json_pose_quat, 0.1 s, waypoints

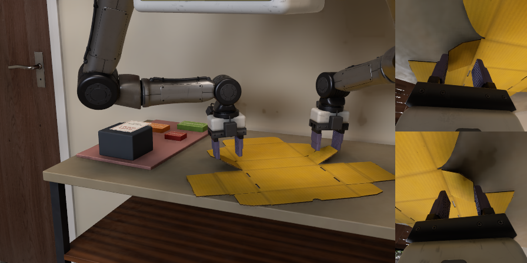R 510 -40 50, -4 4 -100, 70 -71 -5, 52. L 306 167 48, 3 -4 -100, 70 -71 5, 51. Base. Camera -752 -427 451, 80 53 -27, 55 -84 0
{"right": {"position": [0.510, -0.040, 0.050], "rotation": [0.024, -0.925, -0.380, 0.010], "gripper": 0.052}, "left": {"position": [0.306, 0.167, 0.048], "rotation": [0.025, 0.924, 0.381, 0.008], "gripper": 0.051}, "base": [0.000, 0.000, 0.000]}

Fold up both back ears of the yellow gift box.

{"right": {"position": [0.488, -0.023, 0.072], "rotation": [0.033, -0.924, -0.381, 0.014], "gripper": 0.050}, "left": {"position": [0.328, 0.150, 0.070], "rotation": [0.031, 0.926, 0.376, 0.012], "gripper": 0.050}, "base": [0.000, 0.000, 0.001]}
